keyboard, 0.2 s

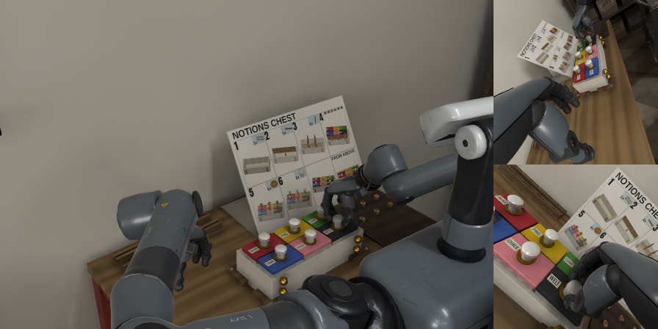R 228 819 1150, 1 100 0, -71 0 70, 21, tips 17 29 124, 25 66 124, 6 66 125, -13 42 57. L -112 727 845, 0 100 1, -43 0 -90, 66, tips 17 -6 124, 27 -88 125, 6 -88 125, -13 -40 67. Base. Camera 936, 0 50 87, 100 0 0

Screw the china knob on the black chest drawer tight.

R> a1 r1 w1 e21 x15
